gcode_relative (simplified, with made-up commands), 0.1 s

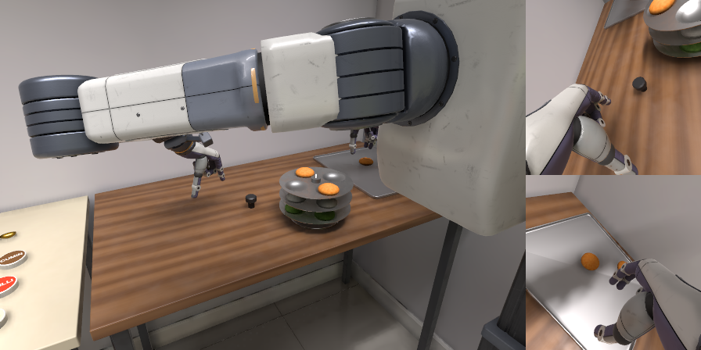R 563 -259 117, -1 0 -100, 22 -97 0, 66, tips 15 6 124, 24 87 125, 6 87 125, -10 41 66, -21 39 59. L 563 268 103, 0 0 -100, -54 84 0, 71, tips 15 12 123, 15 -104 124, 6 -44 75, -10 -41 66, -21 -40 59. Base. Camera -208 463 484, 83 -38 -42, -43 -90 -3

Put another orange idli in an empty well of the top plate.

T1 G91 G1 X13.1 Y-20.1 Z-4.7 A0.2 B0.3 C-2.7 S66.3
T2 G91 G1 X0.0 Y0.0 Z0.0 A0.0 B0.0 C0.0 S70.8
